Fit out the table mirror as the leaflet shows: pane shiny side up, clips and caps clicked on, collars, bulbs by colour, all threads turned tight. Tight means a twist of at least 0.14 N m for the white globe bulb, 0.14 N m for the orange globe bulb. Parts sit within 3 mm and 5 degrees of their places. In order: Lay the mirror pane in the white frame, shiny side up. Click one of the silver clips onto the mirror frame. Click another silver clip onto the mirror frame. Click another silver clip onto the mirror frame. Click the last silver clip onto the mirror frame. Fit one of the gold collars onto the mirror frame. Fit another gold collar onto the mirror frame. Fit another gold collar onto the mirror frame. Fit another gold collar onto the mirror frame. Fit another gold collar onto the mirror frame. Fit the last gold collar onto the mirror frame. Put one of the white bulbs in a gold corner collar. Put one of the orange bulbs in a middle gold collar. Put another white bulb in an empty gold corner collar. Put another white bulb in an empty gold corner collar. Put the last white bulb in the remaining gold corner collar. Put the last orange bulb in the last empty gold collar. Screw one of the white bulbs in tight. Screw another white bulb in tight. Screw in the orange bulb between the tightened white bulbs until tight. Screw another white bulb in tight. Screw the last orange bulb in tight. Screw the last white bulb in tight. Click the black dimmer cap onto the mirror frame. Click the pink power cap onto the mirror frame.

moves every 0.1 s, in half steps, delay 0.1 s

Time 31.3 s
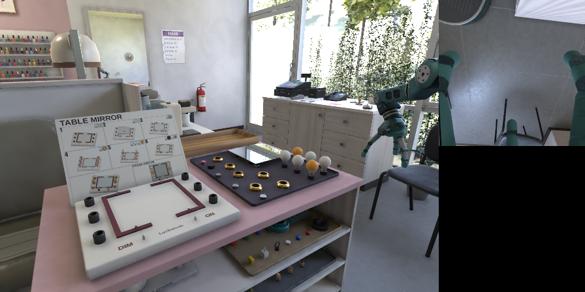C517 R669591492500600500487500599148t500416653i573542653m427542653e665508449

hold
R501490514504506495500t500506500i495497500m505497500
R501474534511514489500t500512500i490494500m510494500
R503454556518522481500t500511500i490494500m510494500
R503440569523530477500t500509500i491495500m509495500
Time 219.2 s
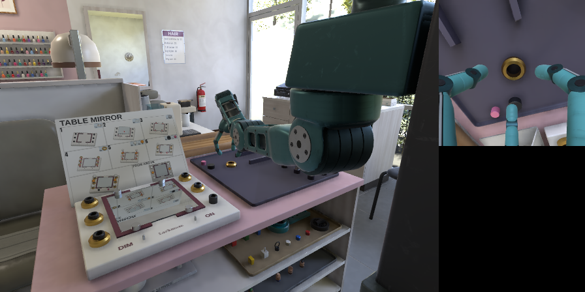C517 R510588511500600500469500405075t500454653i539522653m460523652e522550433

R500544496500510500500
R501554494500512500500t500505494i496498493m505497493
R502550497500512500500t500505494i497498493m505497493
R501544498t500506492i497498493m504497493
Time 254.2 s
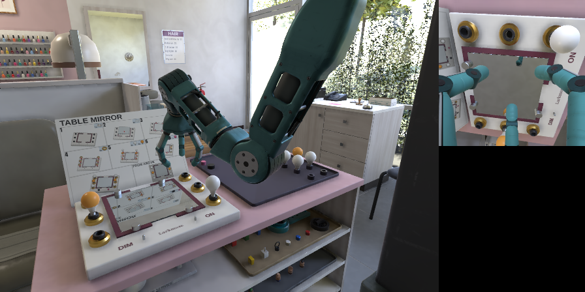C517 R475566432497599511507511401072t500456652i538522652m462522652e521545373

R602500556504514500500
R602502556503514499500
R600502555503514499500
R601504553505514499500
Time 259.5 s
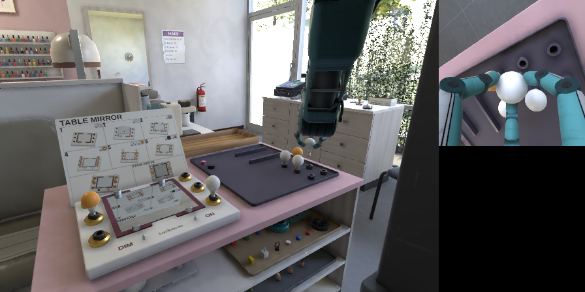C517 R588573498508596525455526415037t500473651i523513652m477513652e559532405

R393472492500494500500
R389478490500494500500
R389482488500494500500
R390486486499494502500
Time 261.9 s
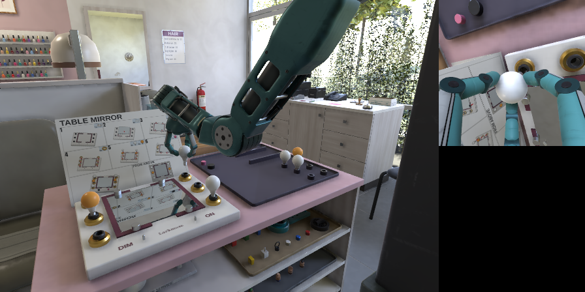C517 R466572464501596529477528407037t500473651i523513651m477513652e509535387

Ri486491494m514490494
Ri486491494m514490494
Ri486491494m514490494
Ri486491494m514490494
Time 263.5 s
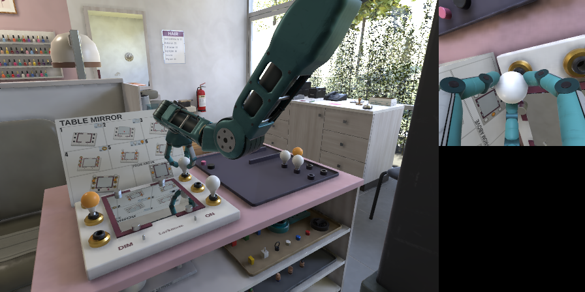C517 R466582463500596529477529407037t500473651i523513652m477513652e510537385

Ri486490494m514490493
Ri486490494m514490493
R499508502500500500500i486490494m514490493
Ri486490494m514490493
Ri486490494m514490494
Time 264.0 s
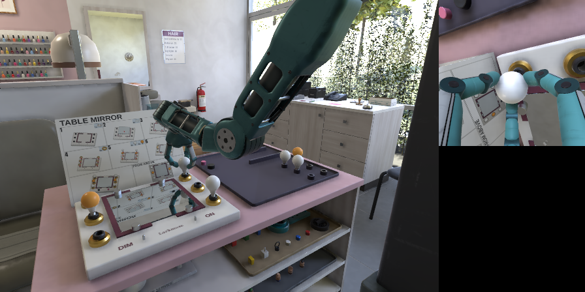C517 R466582463500595530477529407037t500473651i523513652m477513652e510537385

Rt500506498i493495497m507495497
Rt500501500i499500500m501500500
R499506502t500499500i501500500m499500500
R499506502498502499500t500498500i501501500m499501500
Rt500498500i502501500m498501500
R500500500t500498500i502501500m498501500
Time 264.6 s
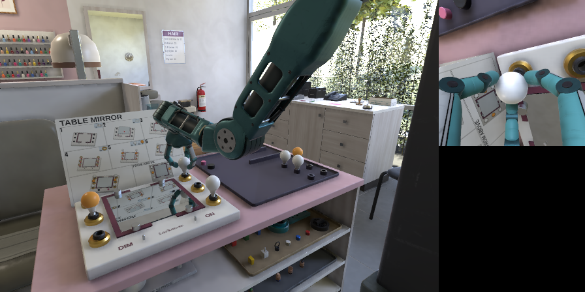C517 R466583463501596530477529407041t500470652i525514652m475514652e510536385

R500484496t500491500i508505500m492505500
R501458487t500486500i513507500m487507500
R516440484499502502500i512507500m488507500
R543436486497504501500
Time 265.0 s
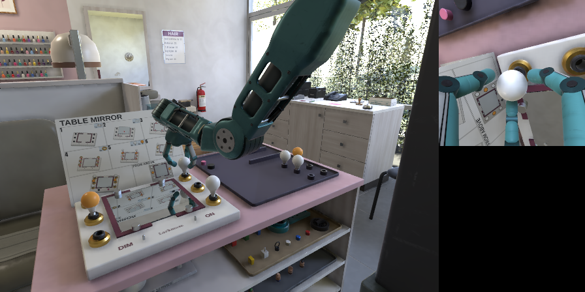C517 R466577462501596529477529407062t500459652i534519652m466519652e510537384

R576448494494504499500
R596466503491506499500
R608480510491506499500
R612486515491508499500
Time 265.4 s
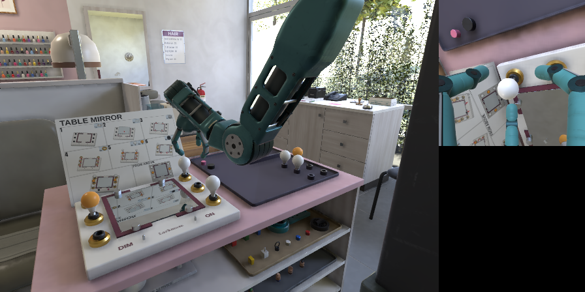C517 R482568461501597525473525407073t500456652i539522652m461522652e519541384

R614490516491508499500
R611494517493508500500
R609496520493506500500
R610498523491506499500
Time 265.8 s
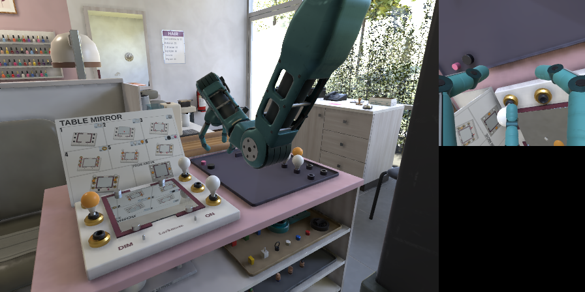C517 R505566464502598520468520407073t500456652i539522652m461522652e528543385

R612500527490508501500
R610504530492508502500
R607508531493508500500
R606510533493506500500
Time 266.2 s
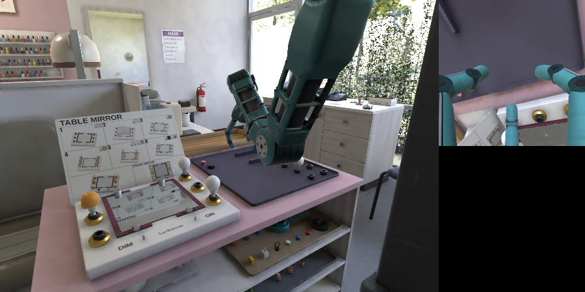C517 R528567470502599513464513408073t500456652i539522652m461522652e536542390

R605512534493506500500
R606514537493508500500
R605520539493508500500
R603520542493506500500
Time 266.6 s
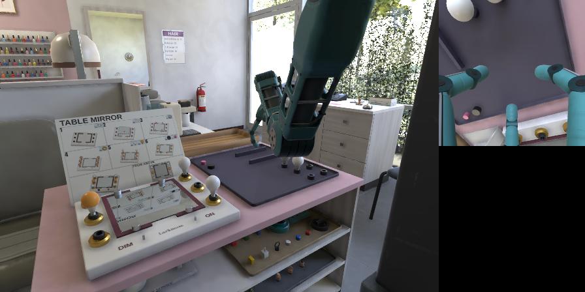C517 R549569476501600507459507409073t500456652i539522652m461522652e544539397

R600522543493506500500
R599524545493508500500
R586524539495506501500
R565518532497504501500
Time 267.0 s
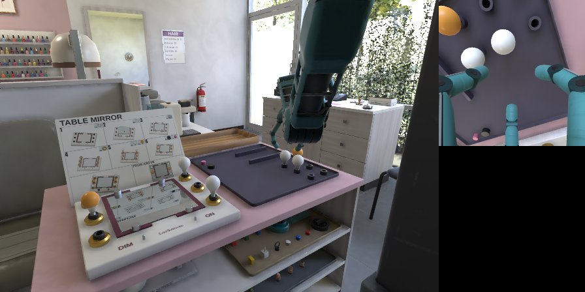C517 R570574485500600501455501411073t500456652i539522652m461522652e553532406

R540512519
R518506508500502500500
hold
hold
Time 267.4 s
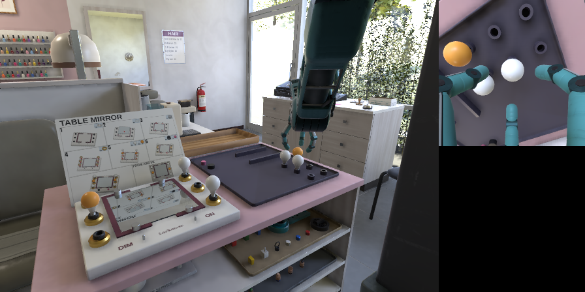C517 R577577489500600500453499412073t500456652i539522652m461522652e556529409

R498518499t500502500i498499500m502499500
R498536499t500504500i496498500m504498500
R498546499
R500544500t500504500i496498500m504498500
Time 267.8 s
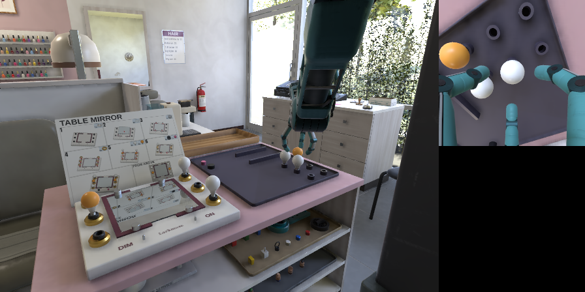C517 R577580488500600500453500412070t500457652i538522652m463522652e556530409

R500538500t500504500i496498500m504498500
R500530500i496498500m504498500
R500524500t500504500i496498500m504498500
R500518500t500504500i496498500m504498500
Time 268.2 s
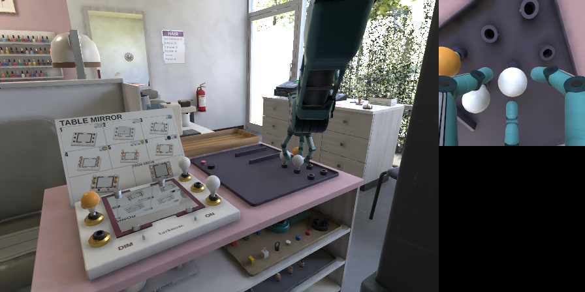C517 R577589489500600500453500412059t500462652i533519652m468519652e556530408

R500510500i496498500m504498500
Rt500504500i496498500m504498500
Ri496498500m504498500
Rt500503500i496498500m504498500
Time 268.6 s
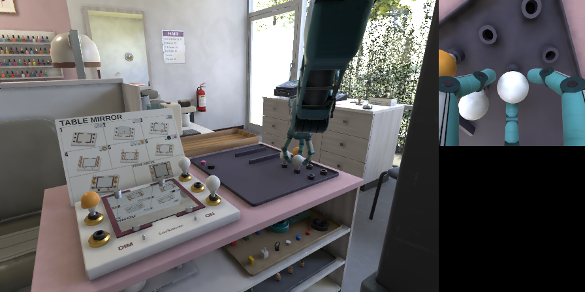C517 R577591489500600500453500412050t500466652i529517652m471516652e556530408

Rt500503500i496498500m504498500
Rt500503500i496498500m504498500
Rt500503500i496498500m504498500
Rt500501500i498499499m503499499
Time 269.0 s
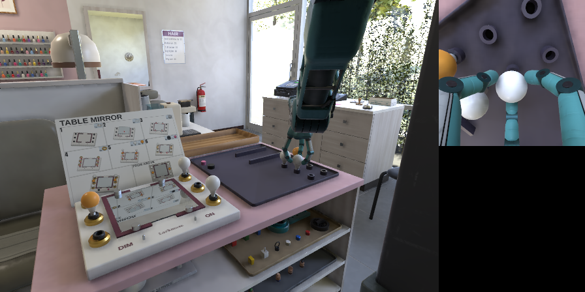C517 R577591489500600500453500412041t500470652i525514653m475514653e556530408

Rt500506498i491495496m509495496
Rt500511496i485492493m515492493
R500496500t500512496i484491493m516491493
R500472500
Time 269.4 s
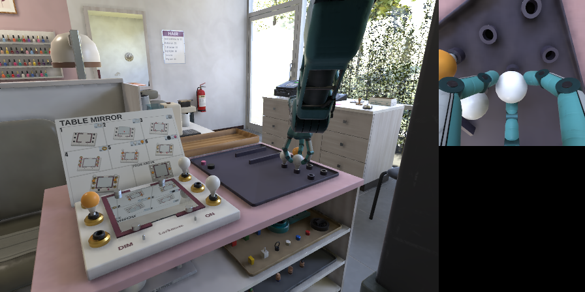C517 R577590489500600500453500412038t500471652i523513651m477513652e556530408

R494444499t500511496
R467432492500496500500
R437436484500490500500
R410454475500486500500
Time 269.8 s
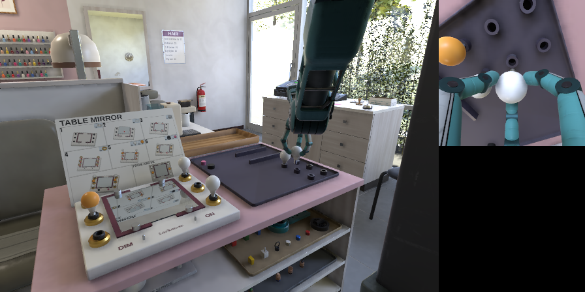C517 R571578487500600501456500410038t500472652i523513651m477513652e553532407

R395470470500484500500
R389482467500484500500
R390484465500484500500
R391486461500484500500
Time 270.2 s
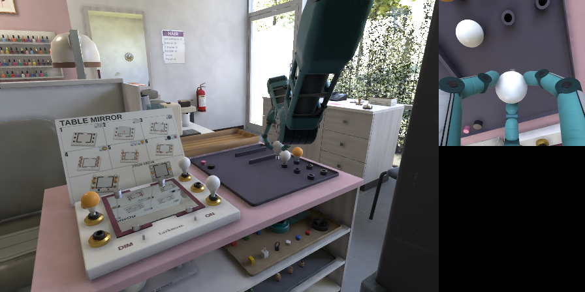C517 R549573481500600502466502406038t500472652i523513651m477513652e544537401

R393486457499484502500
R395486454499484502500
R396488452501484503500
R395490449502484501500
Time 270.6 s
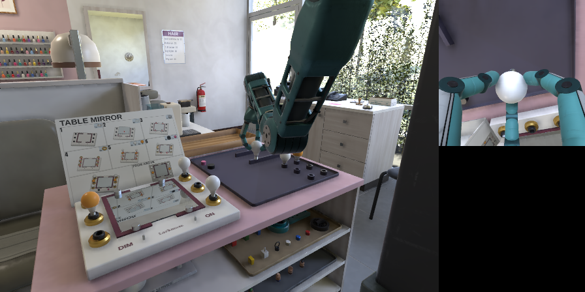C517 R527571472500600502477502403038t500472652i523513651m477513652e536540394

R397490446500482500500
R399490443499484502500
R400492441499484502500
R401492439499484502500
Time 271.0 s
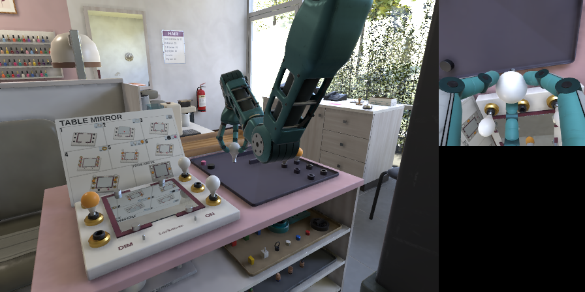C517 R506569460499600503489503401038t500472652i523513651m477513652e529542388

R404494438502484501500
R404496434502484501500
R406496431499484502500
R407496429499484502500
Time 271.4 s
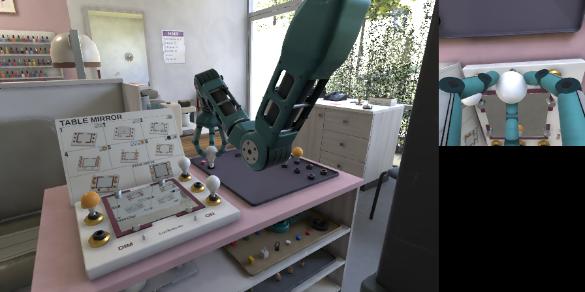C517 R489568448499600504499504400038t500472652i523513651m477513652e524543383

R409496425499484502500
R412498425501482503500
R415500424501482503500
R417502421500484500500
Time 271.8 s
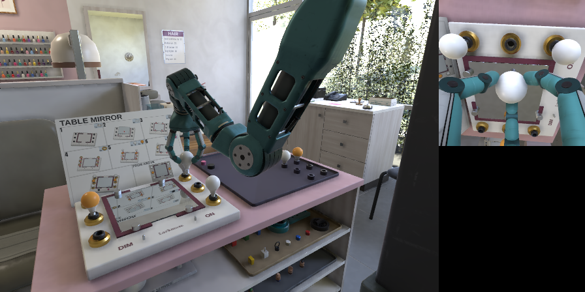C517 R468567431497600504512505401038t500472652i523513651m477513652e517543375

R417502416500484500500
R420502415499484502500
R424506413499482502500
R425506411501482503500
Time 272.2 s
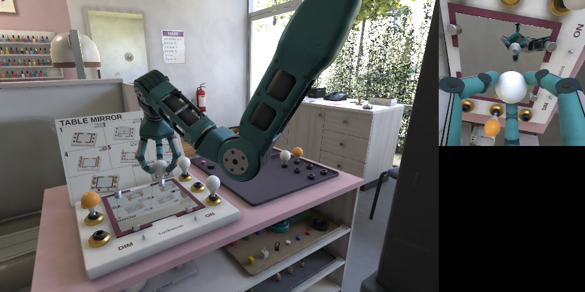C517 R454568416497600504522505403038t500472652i523513651m477513652e512542371

R426506410501482503500
R430506410501484503500
R434510407499484502500
R435512406499482502500
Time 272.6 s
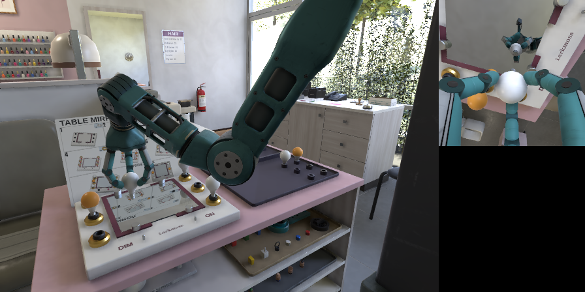C517 R437569395495600504535506407038t500472652i523513651m477513652e505540362

R438510408499482502500
R453508423499486502500
R467506446499490502500
R484504472
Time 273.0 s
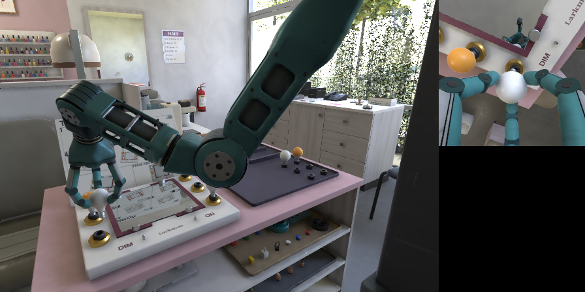C517 R427571379494600504545506411038t500472652i523513651m477513652e500538356

R494502490500498500500
hold
hold
R499512502
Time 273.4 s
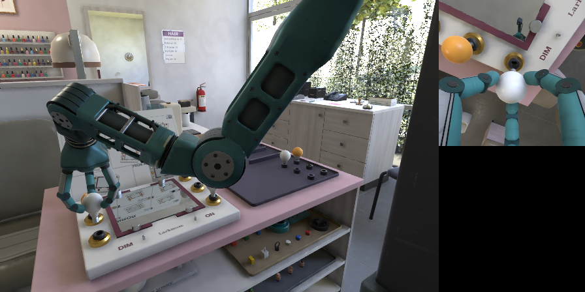C517 R426572378494600504545506411038t500472652i523513651m477513652e499538356

R499524502
R502530501
R502528501
R502526501i486491494m514491493
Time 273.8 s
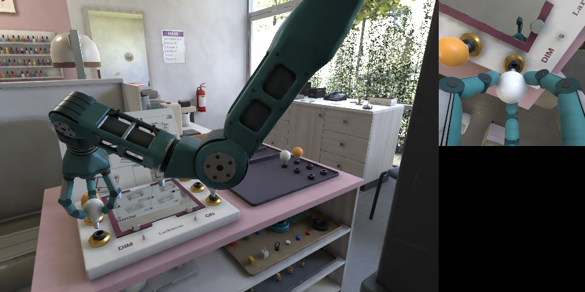C517 R426577378494600504545506411038t500472652i523513651m477513652e501539356

R500524500
R500520500
R500518500
R500514500
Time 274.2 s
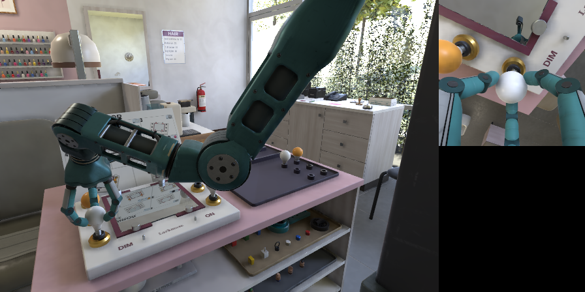C517 R426581378494600504545506411038t500472652i523513651m477513651e502539356

R500510500
hold
R499506502
Rt500511496i487492495m514491494
hold
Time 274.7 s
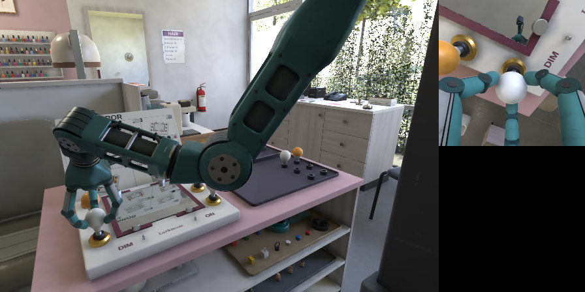C517 R426582378494600504545506411038t500472651i523513651m477513652e502539356

Rt500509497i490493496m511493496
Rt500503499i496498499m504498499
Rt500499500i501500500m499500500
R500504500500502500500t500499500
Rt500498500i501501500m499501500
R500498500t500497500i502501500m498501500
R502492501t500494500i506504500m494503500
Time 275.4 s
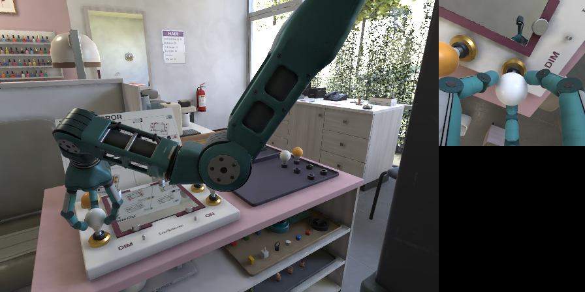C517 R426583378494600504545506411042t500470652i525514652m475514652e502539356

R503470499500502500500t500488501i511506501m489506501
R508446502t500488501i512507501m488507501
R525436517502504501500
R548442537502506501500t500496500i505503500m495503500
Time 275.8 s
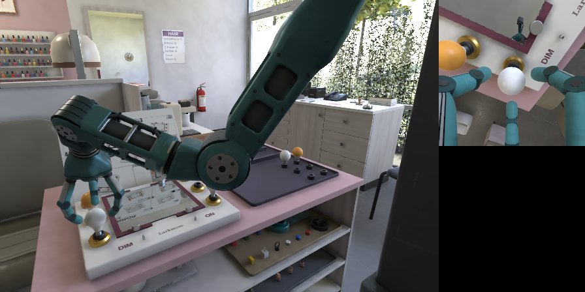C517 R427575378494600504544506410066t500458652i535520652m465520653e501539356

R570460555502510501500
R580478568502512501500
R586490574503514499500
R586492574503514499500
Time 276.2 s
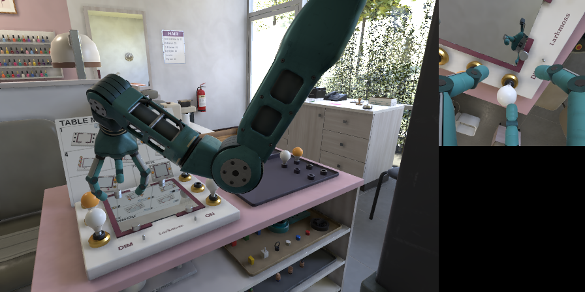C517 R444568392493600506536508407073t500455652i538522652m461522653e511543360

R584492573504514500500
R584494573504514500500
R584494573504514500500
R586496574503514499500
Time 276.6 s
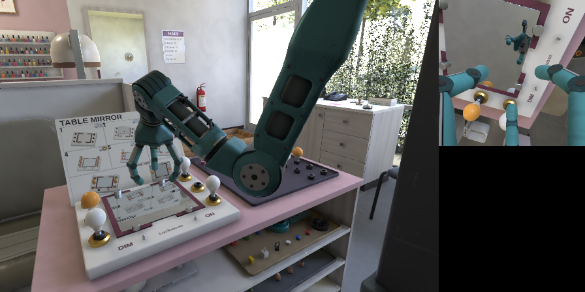C517 R461566407493599509526511404073t500455652i539522652m461522653e521547363

R586496574503514499500
R584498573504514500500
R584500573504514500500
R585500572505514499500
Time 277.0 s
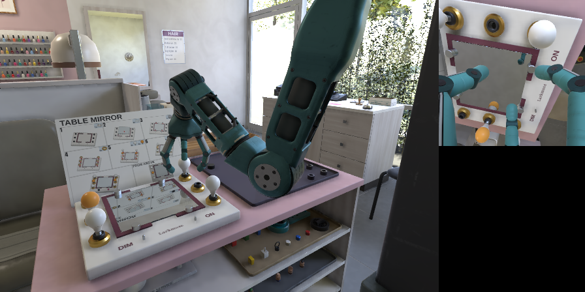C517 R479566422493599512517513402073t500455652i539522652m461522653e529549365

R584500573505514499500
R584502573504514500500
R584504573504514500500
R584506573504512500500
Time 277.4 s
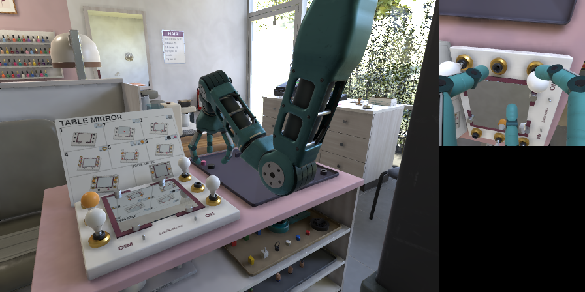C517 R496566437494599515507515401073t500455652i539522652m461522653e534549368

R584506573505512499500
R584506573505514499500
R585506572504514498500
R584508573504514500500
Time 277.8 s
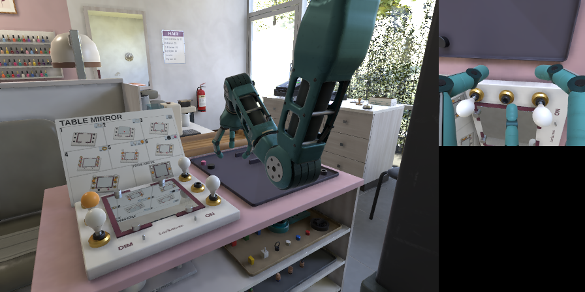C517 R511567451495598518499518402073t500455652i539522652m461522653e536549371

R584510573504514500500
R584510573505514499500
R584510573505514499500
R583512572505514499500
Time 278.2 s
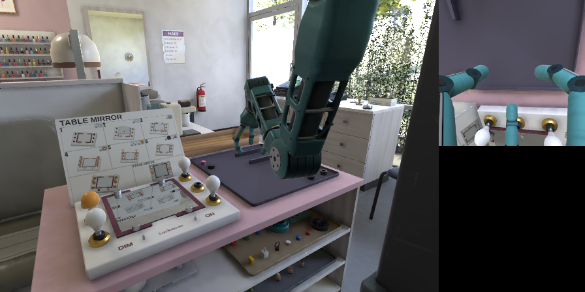C517 R531570468498598521489520403073t500455652i539522652m461522653e540546381

R583514572504514498500
R583516572504514498500
R583516572505514499500
R583518572505512499500
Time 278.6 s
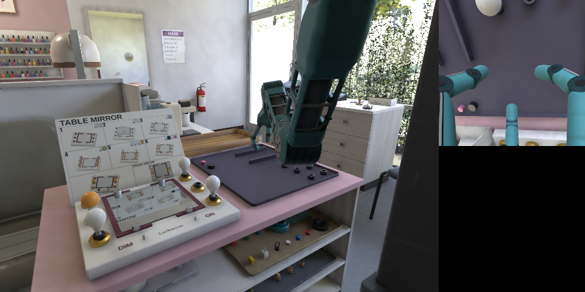C517 R548573483501597523479522405073t500455652i539522652m461522653e545542391

R581518571505512499500
R579518567504512500500
R565514555503512499500
R547510539504508498500
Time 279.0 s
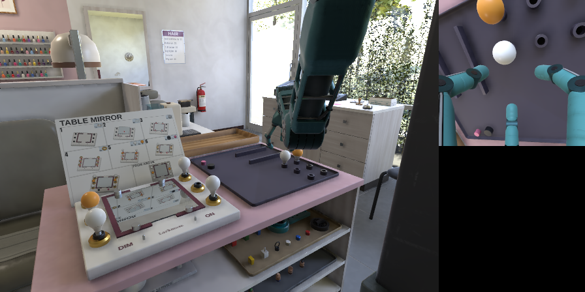C517 R563576495502597524472524407073t500455652i539522652m461522653e549538399

R522504522
hold
hold
R497500498500500500500
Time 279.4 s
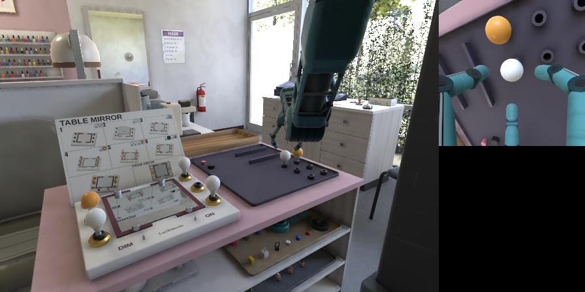C517 R567577499504597526470526408073t500455652i539522652m461522653e552534403

R500504500t500503500i498499500m503499500
R501518505t500505500i496498500m504497500
R501534510
R499542513t500505500i496498500m505497500
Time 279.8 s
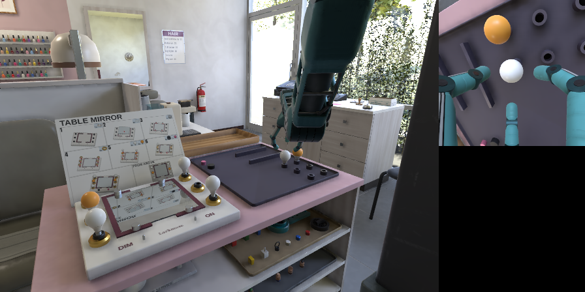C517 R568579500504597525470525408067t500459652i536521652m464521653e552534403

R499544513t500505500i496498500m505497500
R500536512t500505500i496498500m505497500
R502530508t500505500i496498500m505497500
R501522505t500505500i496498500m505497500
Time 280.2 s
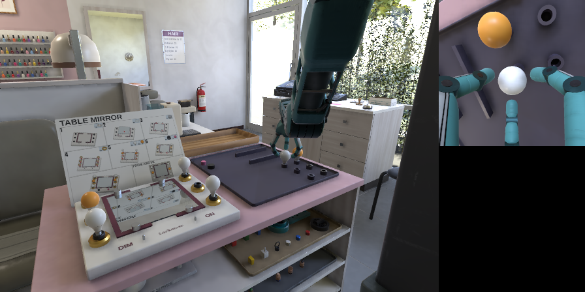C517 R568588502504597525470525408054t500465652i532518652m470517653e552532406

R500518504t500505500i496498500m505497500
Rt500505500i496498500m505497500
R499504502t500505500i496498500m505497500
Rt500505500i496498500m505497500
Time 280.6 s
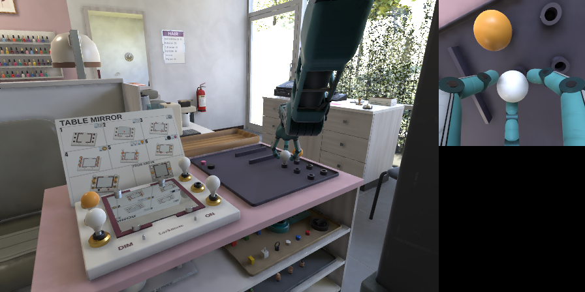C517 R568591503504597526470525408042t500472652i527516652m476514653e552531407

Rt500505500i496498500m505497500
Rt500501499i499499499m502499499
Rt500506497i493496497m508495496
Rt500511495i486492494m514492493
Rt500514495i483490493m517490492
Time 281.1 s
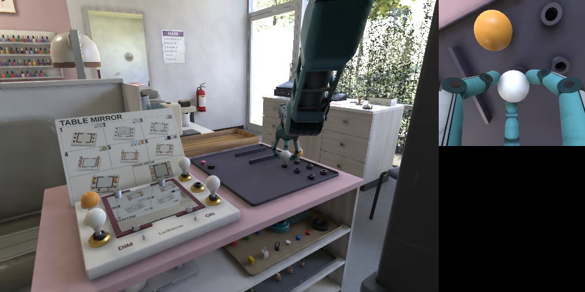C517 R568591503504597526470525408038t500473652i526515652m478513652e552531407

Rt500513495
hold
R500494500
R500470500
